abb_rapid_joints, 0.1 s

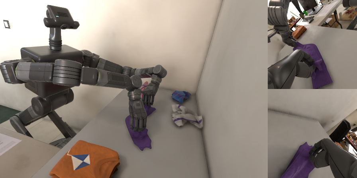R joints 110 -1 -113 66 -108 89 -67, 629 -25 854, 4 -5 -100, 70 -71 6, 0, tips 16 45 121, 22 58 125, 5 57 123, -12 55 122, -27 57 109. L joints 74 36 -43 69 95 -99 -68, 560 227 855, 0 0 -100, 12 99 0, 0, tips 17 -48 121, 22 -60 126, 3 -54 125, -13 -50 122, -27 -52 109. Torso joints 188. Base. Camera 827 -562 1304, -38 83 -40, 89 45 9
T_ROB_R: MoveAbsJ [110.5,-0.6,-112.9,65.9,-107.9,89.0,-67.2], vmax, fine, tool0;
T_ROB_R: g_MoveTo 0.0;
T_ROB_R: Set_thumb [16.5,45.1,121.0];
T_ROB_R: Set_index [21.8,58.3,124.7];
T_ROB_R: Set_middle [4.6,57.1,123.5];
T_ROB_R: Set_ring [-12.3,55.1,121.8];
T_ROB_R: Set_little [-27.1,57.0,109.3];
T_ROB_L: MoveAbsJ [73.9,36.1,-42.7,69.3,94.7,-99.1,-68.4], vmax, fine, tool0;
T_ROB_L: g_MoveTo 0.0;
T_ROB_L: Set_thumb [16.5,-47.8,120.8];
T_ROB_L: Set_index [22.2,-59.6,126.0];
T_ROB_L: Set_middle [2.9,-54.1,124.6];
T_ROB_L: Set_ring [-12.7,-50.3,121.8];
T_ROB_L: Set_little [-27.2,-52.3,109.4];
Set_torso [188.3];
Set_base [0.0,0.0,0.0];

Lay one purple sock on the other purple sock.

T_ROB_R: MoveAbsJ [109.4,-1.2,-113.4,64.5,-108.5,88.1,-67.3], vmax, fine, tool0;
T_ROB_R: Set_thumb [17.3,55.2,116.8];
T_ROB_R: Set_index [20.9,48.8,121.3];
T_ROB_R: Set_middle [4.8,55.5,122.9];
T_ROB_R: Set_ring [-12.3,55.6,121.8];
T_ROB_R: Set_little [-27.0,56.9,109.4];
T_ROB_L: MoveAbsJ [73.6,35.5,-43.0,67.9,94.0,-98.5,-69.8], vmax, fine, tool0;
T_ROB_L: Set_thumb [20.3,-77.8,101.6];
T_ROB_L: Set_index [19.5,-34.1,114.3];
T_ROB_L: Set_middle [4.6,-44.0,119.4];
T_ROB_L: Set_ring [-12.7,-50.2,121.8];
T_ROB_L: Set_little [-27.1,-52.2,109.4];
Set_base [-0.1,0.0,0.0];
